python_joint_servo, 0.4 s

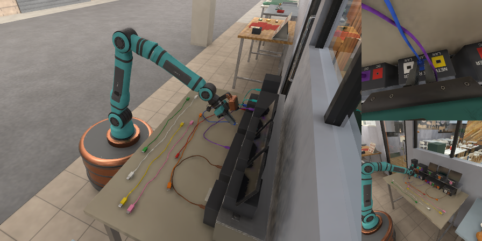R joints 11 9 108 -3 15 4, 860 -159 52, 72 -16 -68, 21 98 0, 15. Camera 773 -1183 783, -17 79 -60, 98 22 1
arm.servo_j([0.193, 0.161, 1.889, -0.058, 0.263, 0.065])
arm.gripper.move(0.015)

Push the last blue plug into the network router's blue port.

arm.servo_j([0.192, 0.165, 1.893, -0.055, 0.255, 0.063])
arm.gripper.move(0.000)
